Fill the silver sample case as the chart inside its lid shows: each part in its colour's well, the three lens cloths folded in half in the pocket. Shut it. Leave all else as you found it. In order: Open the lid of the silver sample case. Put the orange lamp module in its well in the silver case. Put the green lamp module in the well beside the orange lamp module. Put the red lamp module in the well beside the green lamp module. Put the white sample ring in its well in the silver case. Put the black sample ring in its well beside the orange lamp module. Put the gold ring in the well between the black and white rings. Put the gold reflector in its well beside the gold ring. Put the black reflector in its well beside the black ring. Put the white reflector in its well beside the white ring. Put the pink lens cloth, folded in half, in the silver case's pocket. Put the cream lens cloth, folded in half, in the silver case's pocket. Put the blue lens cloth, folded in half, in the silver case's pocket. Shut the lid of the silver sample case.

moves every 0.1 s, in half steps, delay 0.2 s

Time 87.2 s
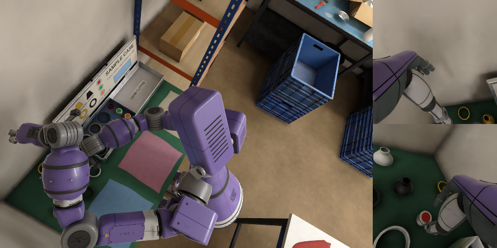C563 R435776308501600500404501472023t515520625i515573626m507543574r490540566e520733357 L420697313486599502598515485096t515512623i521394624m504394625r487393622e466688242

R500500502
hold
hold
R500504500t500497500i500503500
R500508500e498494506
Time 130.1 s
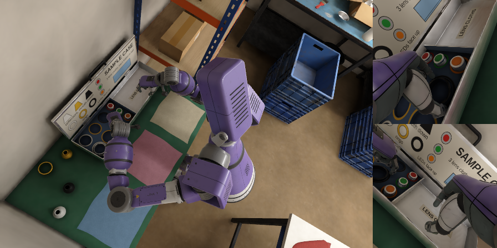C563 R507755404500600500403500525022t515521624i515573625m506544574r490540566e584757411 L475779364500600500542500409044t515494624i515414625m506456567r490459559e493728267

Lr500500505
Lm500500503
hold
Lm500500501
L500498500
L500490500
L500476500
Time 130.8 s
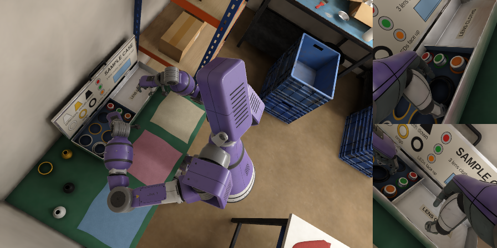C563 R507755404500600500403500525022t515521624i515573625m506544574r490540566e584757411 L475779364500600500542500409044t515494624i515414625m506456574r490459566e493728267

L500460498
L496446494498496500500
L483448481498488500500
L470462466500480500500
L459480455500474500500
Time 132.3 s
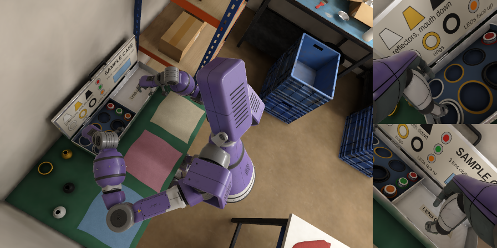C563 R507755404500600500403500525022t515521624i515573625m506544574r490540566e584757411 L453765338500600500582500443044t515494624i515414625m506456574r490459566e495719252

L455498449500470500500
L455500451500470500500
L455500449500470500500
L455500449498470500500
L455500449498470502500
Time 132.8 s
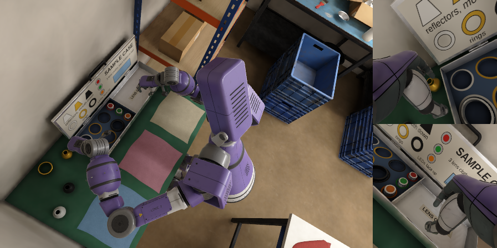C563 R507755404500600500403500525022t515521624i515573625m506544574r490540566e584757411 L439765323501600500596499471044t515494624i515414625m506456574r490459566e496718247

L453500453500470502500
L447502455500470500500
L442508466500474500500
L438512474500476500500
L435514482500478502500
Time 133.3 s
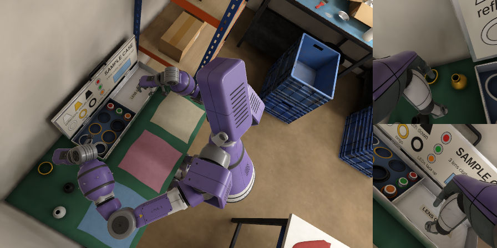C563 R507755404500600500403500525022t515521624i515573625m506544574r490540566e584757411 L426765310501600500600499499044t515494624i515414625m506456574r490459566e495718249

L433514486498482502500
L433518488498482502500
L435520490500482502500
L445532492500486502500
L460538495500490502500
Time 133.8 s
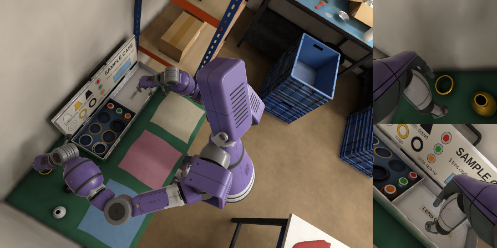C563 R507755404500600500403500525022t515521624i515573625m506544574r490540566e584757411 L408770306501600500598499518044t515494624i515414625m506456574r490459566e490718264

L480538497
L492528501498498502500
L498516502
L500506502
hold
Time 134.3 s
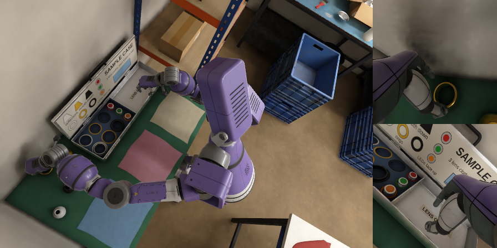C563 R507755404500600500403500525022t515521624i515573625m506544574r490540566e584757411 L401778304501600500597499524044t515494624i515414625m506456574r490459566e489720272

hold
L500502500t500503500i500497500
L500506500
L500512502t500502500
L500516502
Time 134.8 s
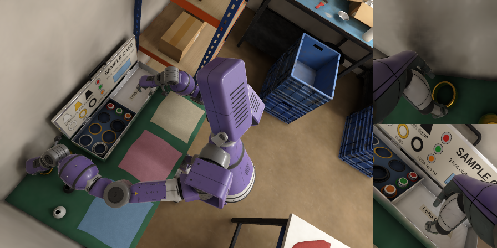C563 R507755404500600500403500525022t515521624i515573625m506544574r490540566e584757411 L401779305500600500597500524047t515495624i515411625m506456574r490459566e490720272

L500520500
L500520500
L500520502
L500520502502502500500
L500514500
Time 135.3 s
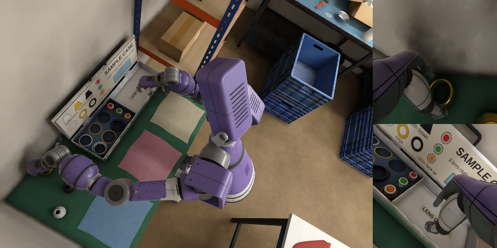C563 R507755404500600500403500525022t515521624i515573625m506544574r490540566e584757411 L401784305500600500597500524047t515496624i515411625m506456574r490459566e490722275

L500508498500500500500
L500504500
hold
hold
hold
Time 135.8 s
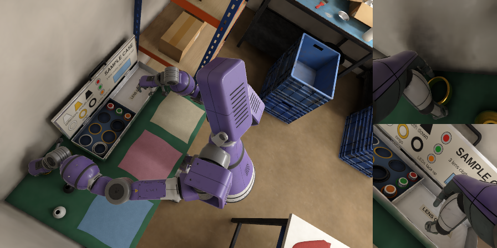C563 R507755404500600500403500525022t515521624i515573625m506544574r490540566e584757411 L401786305500600500597500524047t515496624i515411625m506456574r490459566e490723275

Lt500495500i500505500
hold
Lt500495500i500505500
Lt500496500i500505500
Lt500496500i500505500
Lt500496500i500505500
Lt500498500i500502500
Lt501493500i501507500m500500498r500500498
Lt501490499i501510499m500500497r500500497
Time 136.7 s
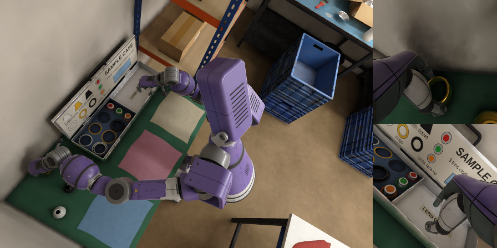C563 R507755404500600500403500525022t515521624i515573625m506544574r490540566e584757411 L401786305500600500597500524037t515490624i515418625m506456574r490459565e490723275

Lm500500497
Lt501489499i501511499m500500497r500500497
Lm500500497r500500497
Lt500489499m500500497
Lm500500497r500499497
hold
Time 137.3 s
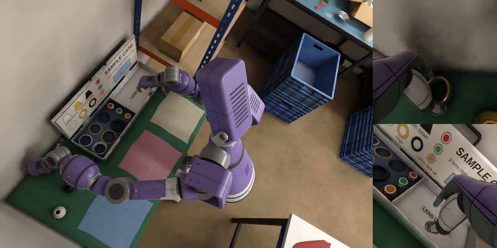C563 R507755404500600500403500525022t515521624i515573625m506544574r490540566e584757411 L401786305500600500597500524036t515489624i515419625m506456569r490459561e490723275

Lm500500497r500499497
hold
L502494500m500500497r500499498
L502486500
L506472500
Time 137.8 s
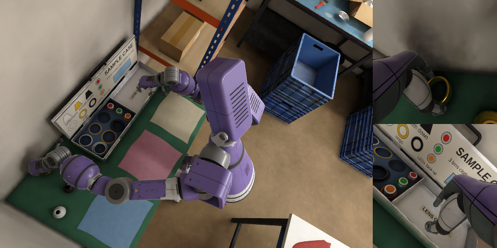C563 R507755404500600500403500525022t515521624i515573625m506544574r490540566e584757411 L401786305500600500597500524036t515489624i515419625m506456565r490458557e490723275

L512458501m500499499r500499499
L524454504
L541460507500502500500
L551466513
L555472514500502498500
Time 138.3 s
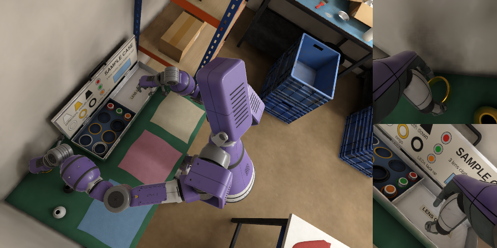C563 R507755404500600500403500525022t515521624i515573625m506544574r490540566e584757411 L405777306500600500597500523036t515489624i515419625m506455563r490457555e490721268

L557476516500502498500
L557476516500504498500
L557476516
L557476518500502498500
L556482524
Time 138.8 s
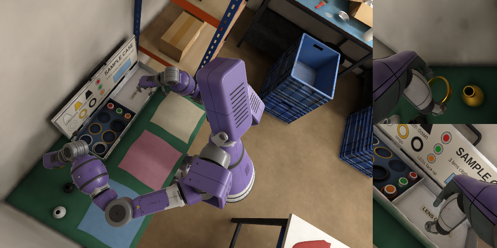C563 R507755404500600500403500525022t515521624i515573625m506544574r490540566e584757411 L420769310499600500598501521037t515489624i515419625m506455563r490457555e493719257

L554488532500502498500
L551496539t502489500
L549498541
L547500543
L547500545500502500500
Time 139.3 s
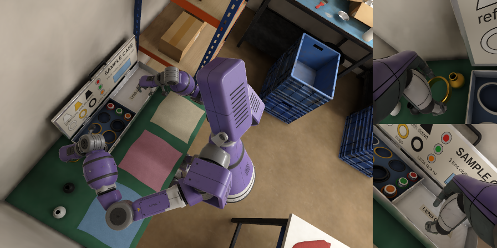C563 R507755404500600500403500525022t515521624i515573625m506544574r490540566e584757411 L436765319500600500598500520037t516489625i515419625m506455563r490457555e493720255

L547500545
L549500545
L547500543
L547500545
L547500545e490494533
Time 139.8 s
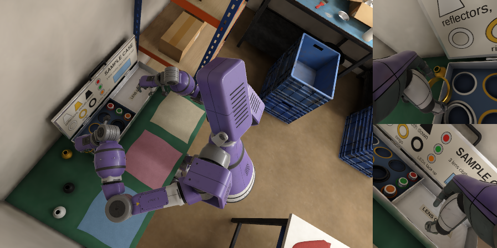C563 R507755404500600500403500525022t515521624i515573625m506544574r490540566e584757411 L449765331499600500598501519037t516489625i515419625m506455563r490457555e492722262

L547500545e486478533
L547502543500502498500e484472535
L549504545t500489499e487472539
L543514539e488478537
L532528530500500500500e494492532
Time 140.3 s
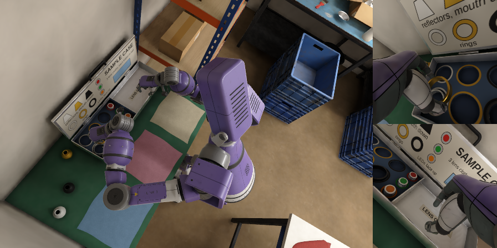C563 R507755404500600500403500525022t515521624i515573625m506544574r490540566e584757411 L461766342500600500598500518037t516489625i515419625m506455563r490457555e489718271

L521536519
L513530513
L504520506
L500508502
hold
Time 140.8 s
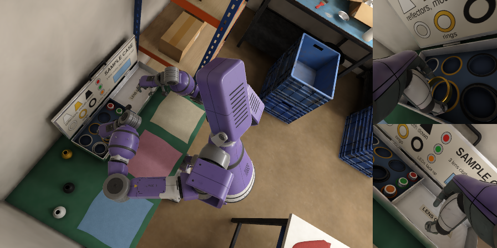C563 R507755404500600500403500525022t515521624i515573625m506544574r490540566e584757411 L467773348500600500598500518037t516489625i515419625m506455563r490457555e489718277

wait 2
L500502500
L500504500
L500506498
L500508498
L500510498
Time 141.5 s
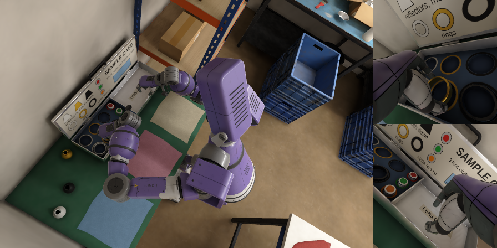C563 R507755404500600500403500525022t515521624i515573625m506544574r490540566e584757411 L467774348500600500598500518037t516489625i515419625m506455563r490457555e489719277

L500512500
L500512500
L500512500
L500510500
L500510500
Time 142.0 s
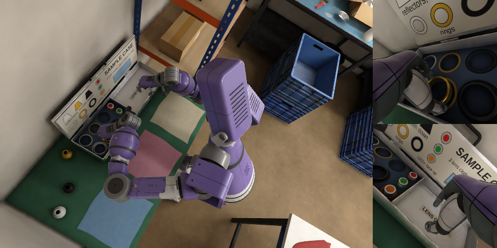C563 R507755404500600500403500525022t515521624i515573625m506544574r490540566e584757411 L467777347500600500598500518037t516489625i515419625m506455563r490457555e489720276

L500508500
hold
L500502500
hold
hold
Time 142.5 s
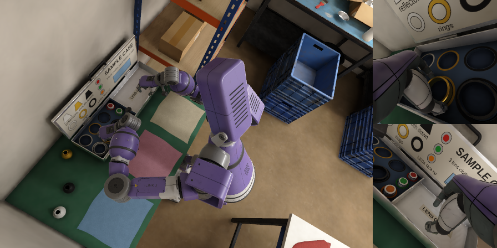C563 R507755404500600500403500525022t515521624i515573625m506544574r490540566e584757411 L467779347500600500598500518037t516489625i515419625m506455563r490457555e489721277

Lt499492499i500508499
Lt500497500i500503500
Lt500501500i500499500
Lt501501500
Lt500502500i500498500
Lt500502500i500498500
Lt500503500i500496500
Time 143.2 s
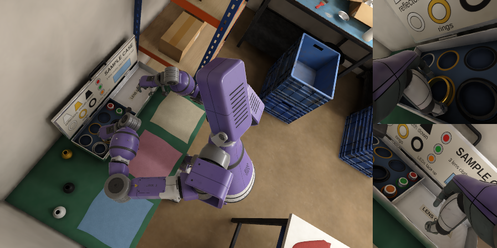C563 R507755404500600500403500525022t515521624i515573625m506544574r490540566e584757411 L467779347500600500598500518039t515491625i515418625m506455563r490457555e489721277

Lt500502500i500496500
Li500498500
Li500499500m500501504r500502503
Lm500500506r500501505
Lm500500506r500501505
Lt500499500m500500506r500501506
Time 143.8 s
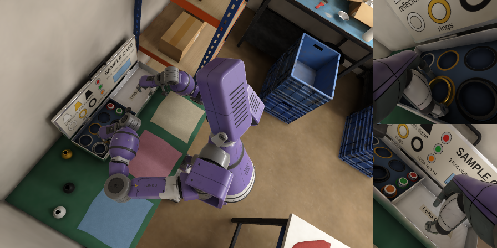C563 R507755404500600500403500525022t515521624i515573625m506544574r490540566e584757411 L467779347500600500598500518044t515494625i515414625m506456565r490458557e489721277

Lm500501505r500501505
Lm500501504r500501504
L500498500r500501503
L500490500m500500501
L500478500
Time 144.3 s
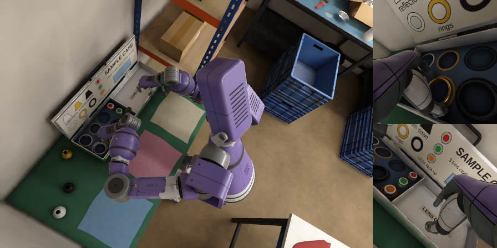C563 R507755404500600500403500525022t515521624i515573625m506544574r490540566e584757411 L467779347500600500598500518043t515493625i515414625m506457573r490459564e489721277

L500462500
L498452498
L487450489500502500500
L475458480500504500500
L462474468500506500500
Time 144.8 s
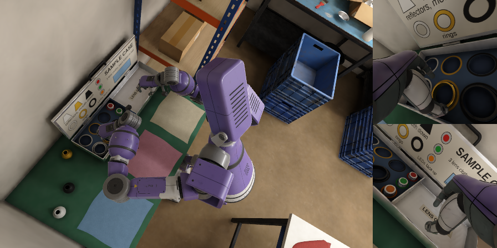C563 R507755404500600500403500525022t515521624i515573625m506544574r490540566e584757411 L466770347500600500598500518043t515493625i515414625m506457574r490460566e488716275

L453488463500506500500
L451496461500506500500
L451498459500506500500
L451500459500506500500
L451498459500506500500
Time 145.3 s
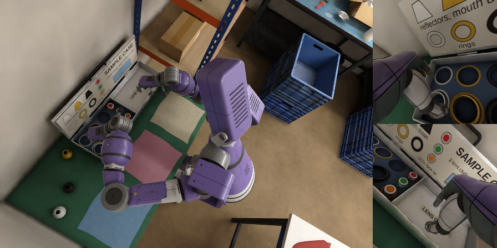C563 R507755404500600500403500525022t515521624i515573625m506544574r490540566e584757411 L456765339500600500599500513043t515493625i515414625m506457574r490460566e488713267

L453498461500506500500
L451498461500506500500
L449500461500506500500
L450500465500506500500
L444504474
